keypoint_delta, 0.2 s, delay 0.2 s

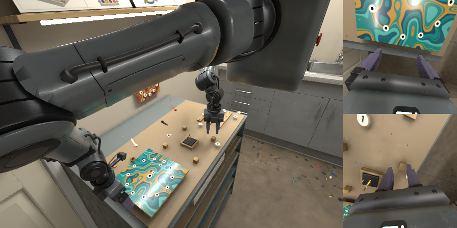R 180 558 721, 0 100 0, 99 0 -13, 36. L -219 553 357, 11 98 14, 80 0 -61, 94. Base. Camera 633, -4 52 85, 100 7 0

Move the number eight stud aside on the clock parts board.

R518503447500501499500500499 L500500500 B500500500
